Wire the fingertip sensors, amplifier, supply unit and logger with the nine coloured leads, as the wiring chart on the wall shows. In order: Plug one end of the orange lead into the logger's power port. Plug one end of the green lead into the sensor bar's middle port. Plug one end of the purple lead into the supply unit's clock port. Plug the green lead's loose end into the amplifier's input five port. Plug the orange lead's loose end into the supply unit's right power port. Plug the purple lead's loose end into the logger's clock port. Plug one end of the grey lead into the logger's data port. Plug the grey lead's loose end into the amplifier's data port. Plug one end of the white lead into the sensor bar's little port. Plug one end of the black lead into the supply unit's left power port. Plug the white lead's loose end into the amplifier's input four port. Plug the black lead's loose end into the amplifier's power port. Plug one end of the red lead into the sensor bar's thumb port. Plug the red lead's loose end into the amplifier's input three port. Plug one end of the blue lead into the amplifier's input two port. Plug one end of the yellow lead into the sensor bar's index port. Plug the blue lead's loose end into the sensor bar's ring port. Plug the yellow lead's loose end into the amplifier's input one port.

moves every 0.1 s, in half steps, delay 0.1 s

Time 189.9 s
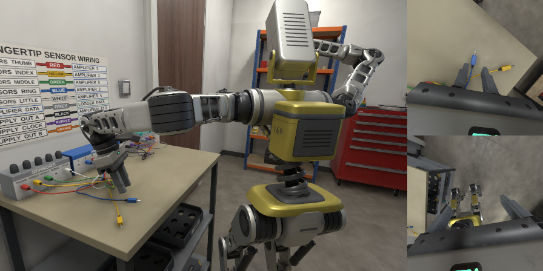C516 R602516494500600500598500521110e670479475 L442589386531595501503500400030e484521347

hold
L506516503500496500497
L511534506500492500495
L511540506
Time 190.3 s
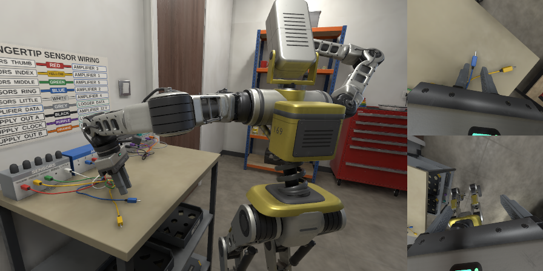C516 R602516494500600500598500521110e670479475 L443592386531595502505500400025e484522347

L511536506500496500500e496504501
L510530504e495490503
Re500500500 L508524501e495486503
hold
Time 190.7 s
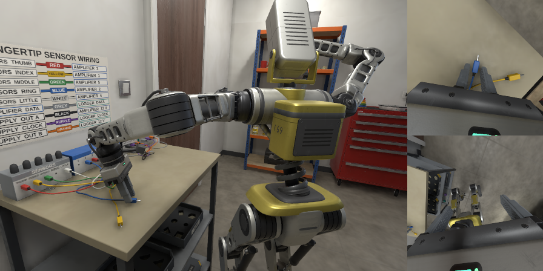C516 R602517494500600500598500521110e670478475 L445599387531595502508500400025e484522347

L500502500500500500475
hold
L500500500
hold
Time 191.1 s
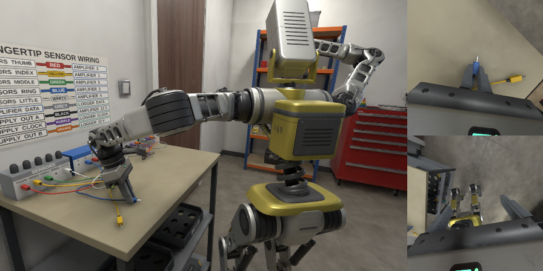C516 R602516494500600500598500521110e670478475 L445600387531595502507500400012e483522348

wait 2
L500480500e502476500
L500462500500498500500e502458502
L500454502500490500500e506464501
L495456503500480500500e510470500
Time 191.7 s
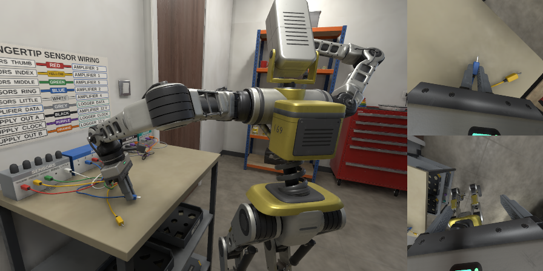C516 R602516494500600500598500521110e670478475 L445596387531595502508500400012e484517348

L489454504500468500500e505460505
L482448509500458500500e499432516
L469448513500448500500e497436518
L459450518500440500500
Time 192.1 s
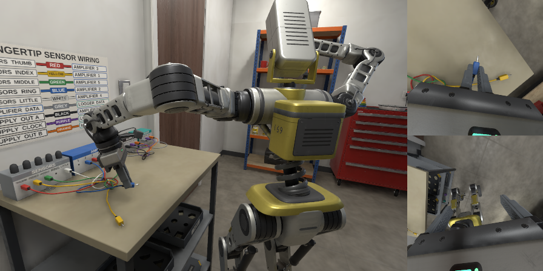C516 R602516494500600500598500521110e670478475 L443586388529595509530500404012e485507349

L450458520502434500500
L446466522502432500500
L442472521500432500500
L442476521500432500500
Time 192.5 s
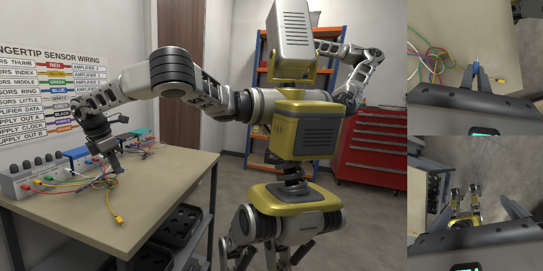C516 R602516494500600500598500521110e670478475 L434577392523595520565500424012e483502352

L442480519500430500500
L445484517500430500500
L442488519500430500500
L440492519500430500500
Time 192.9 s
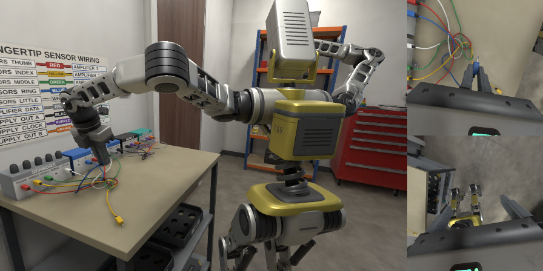C516 R602516494500600500598500521110e670478475 L421572397509595530596500472012e480500354

L441498517500430500500
L441502515500430502500
L441508517500430502500
L439512516500430500500
